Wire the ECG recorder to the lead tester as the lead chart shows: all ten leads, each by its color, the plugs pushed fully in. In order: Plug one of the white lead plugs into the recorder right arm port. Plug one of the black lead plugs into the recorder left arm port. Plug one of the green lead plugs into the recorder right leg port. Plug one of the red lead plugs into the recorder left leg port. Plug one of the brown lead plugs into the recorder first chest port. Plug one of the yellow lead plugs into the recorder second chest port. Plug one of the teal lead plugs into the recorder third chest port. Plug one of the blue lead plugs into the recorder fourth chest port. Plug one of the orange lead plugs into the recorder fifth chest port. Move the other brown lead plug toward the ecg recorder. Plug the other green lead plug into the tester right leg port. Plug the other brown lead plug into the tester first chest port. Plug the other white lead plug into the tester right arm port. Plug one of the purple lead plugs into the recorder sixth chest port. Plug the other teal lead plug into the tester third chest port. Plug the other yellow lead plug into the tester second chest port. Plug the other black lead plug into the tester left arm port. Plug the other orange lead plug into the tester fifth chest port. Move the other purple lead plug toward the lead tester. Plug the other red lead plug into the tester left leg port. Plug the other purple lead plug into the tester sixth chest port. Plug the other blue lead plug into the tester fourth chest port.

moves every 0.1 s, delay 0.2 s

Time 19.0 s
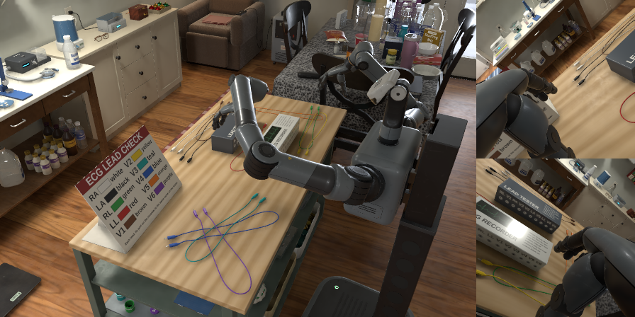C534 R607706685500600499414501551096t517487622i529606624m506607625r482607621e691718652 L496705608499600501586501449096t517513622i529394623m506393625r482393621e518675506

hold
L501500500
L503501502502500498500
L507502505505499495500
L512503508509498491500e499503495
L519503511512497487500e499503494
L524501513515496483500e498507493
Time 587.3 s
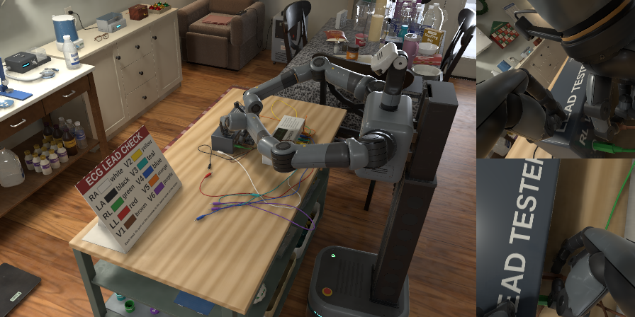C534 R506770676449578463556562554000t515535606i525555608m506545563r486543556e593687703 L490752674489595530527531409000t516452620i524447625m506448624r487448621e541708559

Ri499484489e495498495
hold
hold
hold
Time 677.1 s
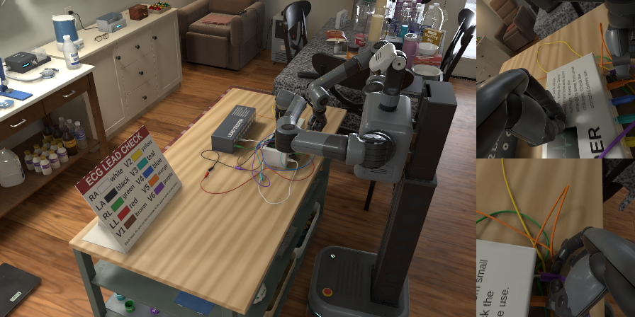C534 R591770703460590481565542563000t517534607i525554609m506545563r486543556e665675719 L556752691500600501498501400000t515459622i524450625m506449624r487449621e546700577

Rt501510496i499491495m500500501r500500501
Rt502512495i499489494 Lt501494498i500502499m500502499
Rt503514494i499487492 L500511498t503484494i499508496m500505498
R497500500t504516492i499485490 L500512498t505474488i499514493m500508496
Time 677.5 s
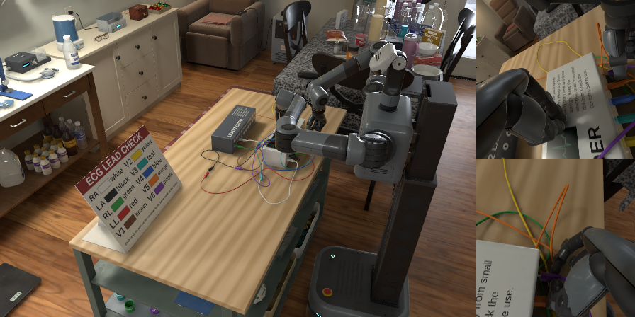C534 R590770703460590481565542563000t517534607i525554609m506545563r486543556e664675719 L556752691500600500498500400000t515459622i524450625m506449624r487449621e546700577

R495500500499500500500t504518491i499483488 L499513498t505473487i499514493
R493500501 L499514498i499513493m500508496
R491500502 Lt506474488
R489501503
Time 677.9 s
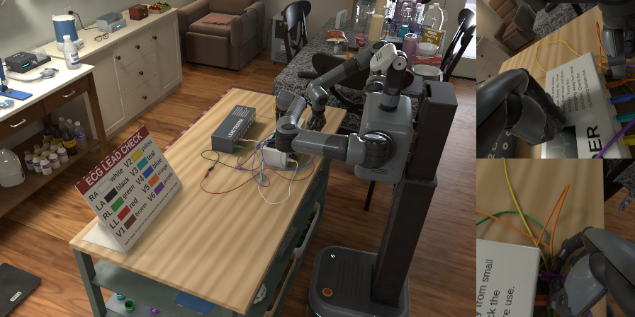C534 R590770703460590481566542563000t516535607i525555609m506545564r486543557e664675719 L556752691499600500498500400000t514458622i523453624m506450624r487449621e546700577

R489501504 L498515498
R488500504
R487500504
R487500504
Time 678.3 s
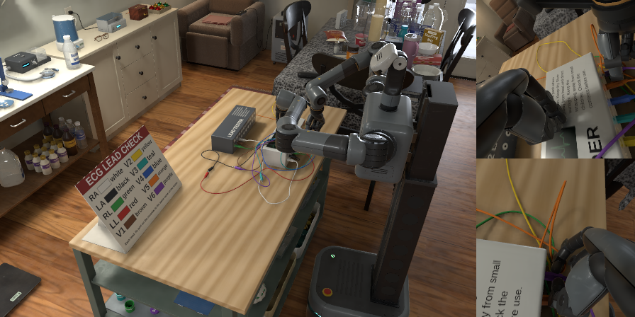C534 R588770703461590481566542562000t515536607i525555609m506545564r486543557e662676720 L556752691500600501498501400000t514456622i524452624m506450624r487449621e546700577

R487500504
hold
hold
R495501500t506514493i499483489r500499500
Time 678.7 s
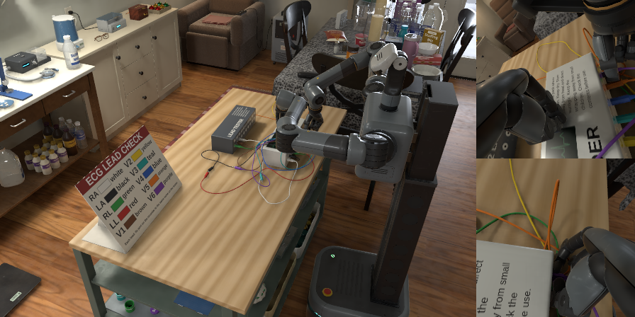C534 R587770704461590481566542562000t514537607i525555609m506545564r486543557e661676720 L556752691500600501498501400000t514456622i524452624m506450624r487449621e546700577

R499501498t505505497i500493494m500499504r500498504
R501501497t503495500i500505498m500501507r500499505
R501501498t502490501i501510499m500499509r500498507 L498513498
Rt502489502i501510500m500499508r500498507 L498505498499500500500
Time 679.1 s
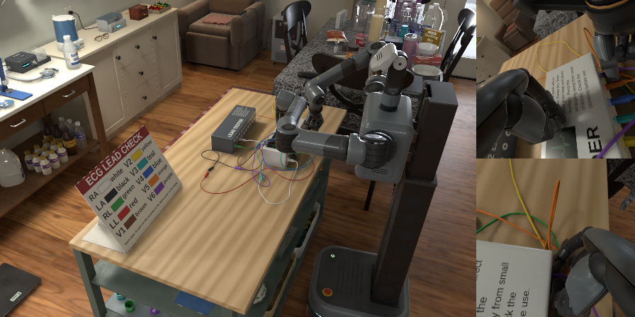C534 R587770704460590481566543562000t515537607i525556609m506545564r487542557e662676720 L556752691500600501498501400000t514456622i524452624m506450624r487449621e546700577

R500501500t501493501i501508501r500499505 L498495498500500500500
R501500500t500498500i500502501m500500502 L496485495
R502497500 L494474489501499500500
R504485503500499500500i500498500 L488466478501496500500e491482476
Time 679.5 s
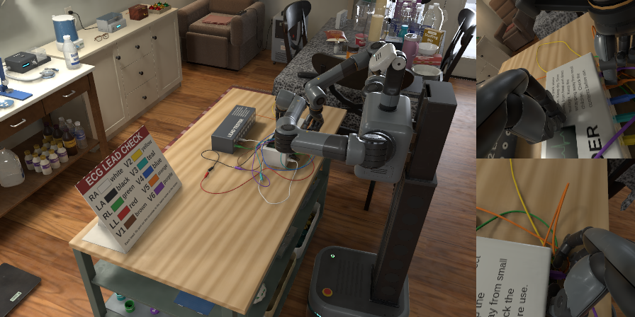C534 R587770703460590480565543563012t518527608i526567609m506543575r487540566e662676720 L555751691500600500498500400000t514455621i524451624m506448625r487449621e546700576

R505470506501497500500 L480462469502492501500
R505455505502491499500e528492486 L474463462502490500500
R502447499503484499500e528495485 L470468457502489500500
R489451483504479499500e507499496 L467472455503489500500t504484493i499510495m500506497
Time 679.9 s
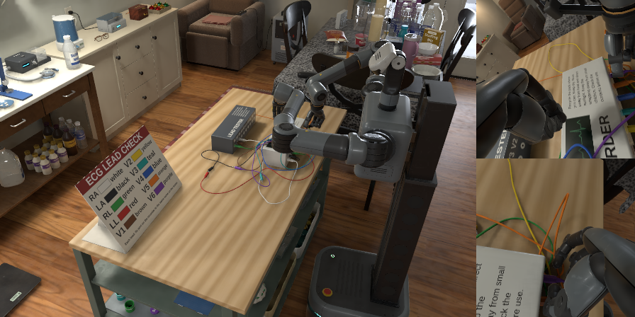C534 R589764705460590480564542564012t517527608i526566609m506544575r487540567e667673717 L550738682499600503504503400000t514455621i524450624m506448625r487449621e542694566

R475462467504477499500 L465475454503488500500t503492496i500506497m500504498
R464476456504475500500 L463478454502487500500t502500499i500501499m500501499e503489452
R460487451505473501500 L463481454502486500500t501503500i500499500m500501500
R460493448505472501500 L463482453503486501500m500500501
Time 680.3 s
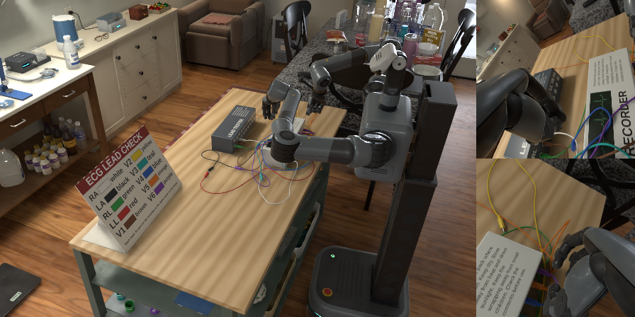C534 R585743698468591475543538582011t517527608i526566609m506544575r487540567e671672716 L537725663498600508521508403000t514455621i524449624m506448625r487449621e540690546

R461495447505471502500e433501508 L464483452503487501500m500500501
R461497448504470503500 L464483453502487501500m500501500
R462498449504470503500 L464484453502487501500i500501500
R462500449504470504500 L465485454502487502500m500501499
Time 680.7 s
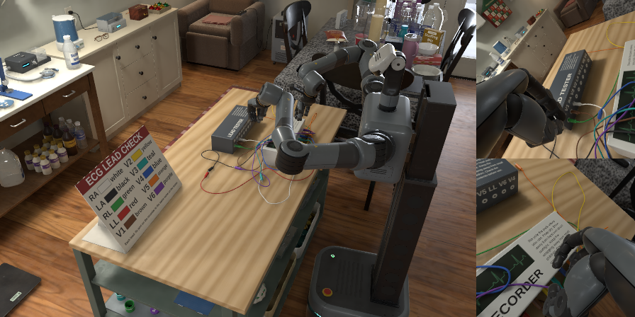C534 R568739676479593471505531595011t517527608i526566609m506544575r487540567e644674722 L521717643495599512540513409000t515459621i524448624m506448626r487449621e544686525

R461501448503470505500 L464484454502488502500
R461503448503470505500 L465484454502490502500t501499500e518492473
R461504448502470505500 L467485456502491501500i500501500e518491476
R462507449502471505500 L473489462501493501500
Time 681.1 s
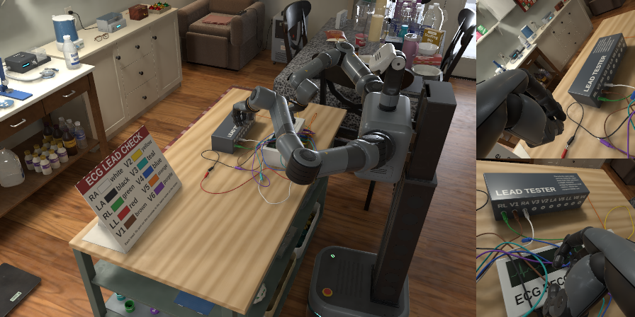C534 R552739654488594469461524589011t517527608i526566609m506544575r487540567e618676718 L505709622490598514557517419000t515459622i524448625m506448625r487449621e551684511

R463511451501472506500e463507476 L480492471500495501500i500502499
R466522457500473506500e470514480 L489495484i500502499m500501499
R472534465500475506500e477521485 L497498495500499500500t501498500
R484548481499477505500 L500500501m500502499
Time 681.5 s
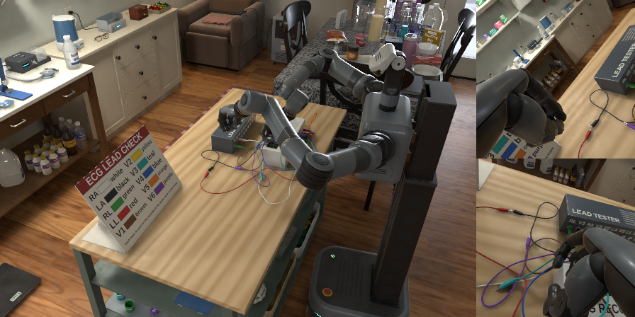C534 R536742631496595469425518564011t517527608i526566609m506544575r487540567e599679707 L493704605487598515565520426000t515459622i524448625m506448625r487449621e558682502

R494555495499480505500
R500552502499485504500
R501541503499489503500
R501524502
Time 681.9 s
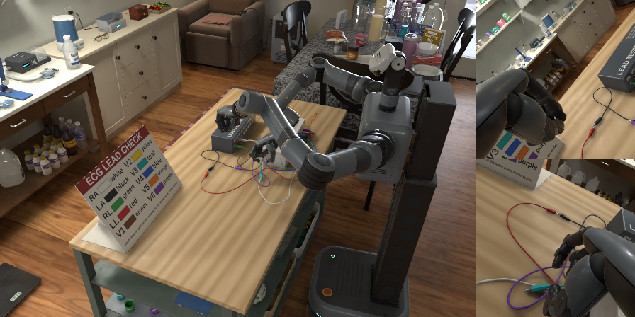C534 R528760621501595469407512534011t517527608i526566609m506544575r487540567e592690703 L492704604487598515565520427000t515459622i524448625m506449625r487449621e558682502

hold
hold
hold
hold
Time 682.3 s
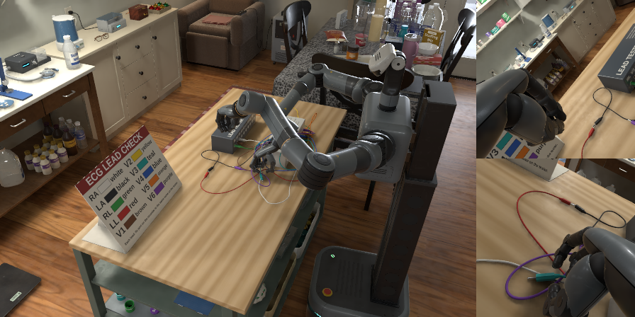C534 R528772621501595468404510525011t517527608i526566609m506544575r487540567e593695704 L492704604487598515565520427000t515459622i524448625m506449625r487449621e558681502

hold
hold
R499500501
hold
